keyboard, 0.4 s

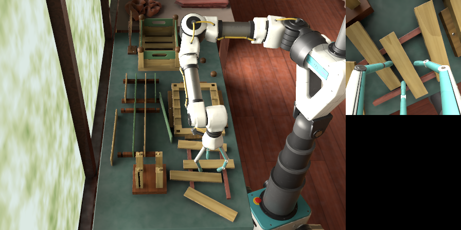R 181 1308 1017, 0 100 0, 84 0 54, 70, tips 0 -41 200, 36 21 199, -36 21 199. Base. Camera 1328, 2 71 71, 100 -2 0

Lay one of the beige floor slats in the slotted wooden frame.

> x4 index -6 -4 0
